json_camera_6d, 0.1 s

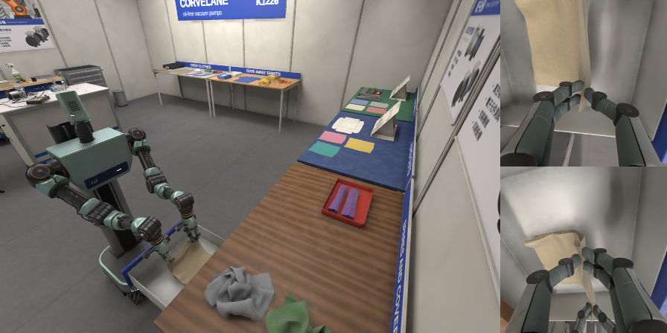R -385 442 1066, 14 80 58, -76 -28 58, 0, tips 0 -12 145, 12 5 146, -12 4 146. L -301 376 1166, 6 90 43, -82 -21 54, 0, tips 0 8 144, 12 -7 147, -12 -10 147. Base. Camera 1716, -2 -84 -55
{"right": {"position": [-0.385, 0.442, 1.066], "rotation": [-0.631, 0.525, -0.572, -0.763, -0.283, 0.582], "gripper": 0.000, "thumb": [0.000, -0.012, 0.145], "index": [0.012, 0.005, 0.146], "middle": [-0.012, 0.004, 0.146]}, "left": {"position": [-0.301, 0.376, 1.166], "rotation": [-0.576, 0.380, -0.724, -0.816, -0.208, 0.540], "gripper": 0.000, "thumb": [0.000, 0.008, 0.144], "index": [0.012, -0.007, 0.147], "middle": [-0.012, -0.010, 0.147]}, "base": [0.000, 0.000, 0.000]}

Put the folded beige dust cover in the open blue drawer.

{"right": {"position": [-0.396, 0.452, 1.079], "rotation": [-0.631, 0.517, -0.579, -0.771, -0.332, 0.544], "gripper": 0.000, "thumb": [0.000, 0.014, 0.130], "index": [0.012, -0.015, 0.135], "middle": [-0.012, -0.017, 0.135]}, "left": {"position": [-0.311, 0.385, 1.180], "rotation": [-0.579, 0.381, -0.721, -0.816, -0.267, 0.513], "gripper": 0.000, "thumb": [0.000, -0.015, 0.130], "index": [0.012, 0.015, 0.136], "middle": [-0.012, 0.011, 0.137]}, "base": [0.000, 0.000, 0.000]}
